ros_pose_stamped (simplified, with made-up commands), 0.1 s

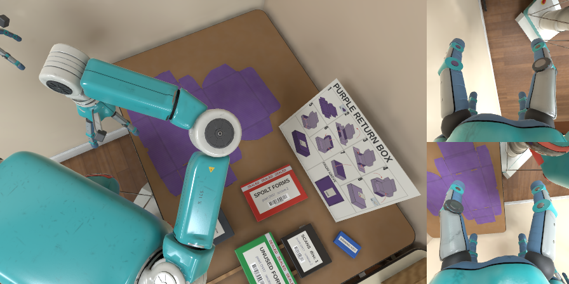R 288 51 408, 0 0 -100, 0 100 0, 126, tips 0 -73 123, 72 0 123, 0 72 123, -72 0 123. L 318 459 386, 0 0 -100, 0 -100 0, 126, tips 0 73 123, 73 0 123, 0 -73 123, -73 0 123. Base. Camera 163 -304 1018, 29 15 -94, 45 -89 -1
right_pose: {position: {x: 0.2882, y: 0.0510, z: 0.4077}, orientation: {x: 0.001, y: -1.000, z: -0.002, w: 0.002}}
right_gripper: {position: 0.1261}
right_thumb: {thumb_x: 0.0000, thumb_y: -0.0725, thumb_z: 0.1232}
right_index: {index_x: 0.0724, index_y: 0.0000, index_z: 0.1233}
right_middle: {middle_x: 0.0000, middle_y: 0.0724, middle_z: 0.1233}
right_ring: {ring_x: -0.0724, ring_y: 0.0000, ring_z: 0.1233}
left_pose: {position: {x: 0.3177, y: 0.4593, z: 0.3859}, orientation: {x: -1.000, y: -0.001, z: 0.000, w: 0.002}}
left_gripper: {position: 0.1261}
left_thumb: {thumb_x: 0.0000, thumb_y: 0.0727, thumb_z: 0.1231}
left_index: {index_x: 0.0728, index_y: 0.0000, index_z: 0.1231}
left_middle: {middle_x: 0.0000, middle_y: -0.0728, middle_z: 0.1231}
left_ring: {ring_x: -0.0728, ring_y: 0.0000, ring_z: 0.1231}
base: {forward: 0.0000, left: 0.0000, turn_left: 0.000}

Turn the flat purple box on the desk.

right_pose: {position: {x: 0.2859, y: 0.0511, z: 0.4084}, orientation: {x: 0.001, y: -1.000, z: -0.002, w: 0.001}}
left_pose: {position: {x: 0.3156, y: 0.4591, z: 0.3867}, orientation: {x: -1.000, y: -0.001, z: -0.001, w: 0.002}}
base: {forward: 0.0416, left: 0.0011, turn_left: -0.027}
